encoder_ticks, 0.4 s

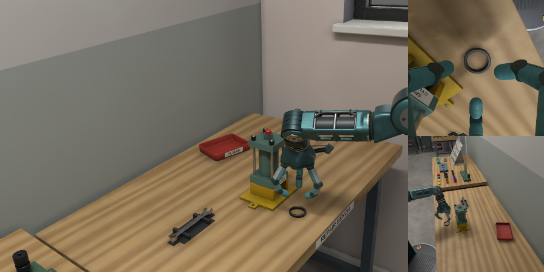R joints -46 6 78 -40 -81 -91, 362 193 69, 0 0 -100, -80 60 0, 56, tips 0 -40 149, 30 17 144, -30 17 144. Torso joints 845. Base. Camera -562 748 729, 87 -28 -41, -33 -94 -7
1523,2113,2937,1592,1130,1008,56,0,-40,149,30,17,144,-30,17,144,845,0,0,2048

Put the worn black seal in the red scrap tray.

1519,2124,2864,1584,1174,1052,60,0,-38,144,33,19,144,-33,19,144,845,0,0,2048
